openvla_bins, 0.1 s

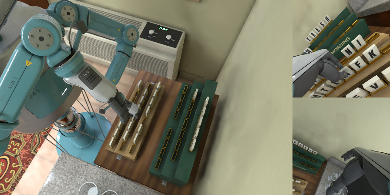R -99 14 568, 2 45 89, 80 53 -28, 96, tips 15 -12 123, 21 106 124, 4 106 125. L -63 98 1148, 13 48 87, -94 -21 26, 0, tips 15 -37 124, 16 -55 126, 7 -44 72. Base. Camera 1148, -2 -45 -89

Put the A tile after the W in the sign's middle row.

128 128 128 128 128 128 255 128 128 128 128 128 128 128 128 128 128 127 126 128 128 128 0 128 128 128 128 128 128 128 128 127 128 128 128
